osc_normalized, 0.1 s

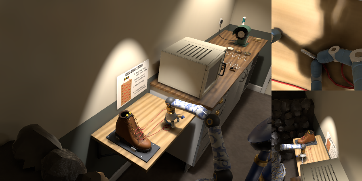R 514 -291 800, -9 -19 -98, 40 89 -21, 44, tips 0 -71 148, 9 4 132, -9 4 132. Base. Camera 121 1125 2038, 38 -75 -54, -87 -48 5

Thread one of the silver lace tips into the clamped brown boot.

[0.000, 0.000, 0.000, 0.000, 0.000, 0.000, 0.64, 0.000, 0.018, -0.001, -0.010, -0.005, -0.009, 0.010, -0.004, -0.010, 0.000, 0.000, 0.000]
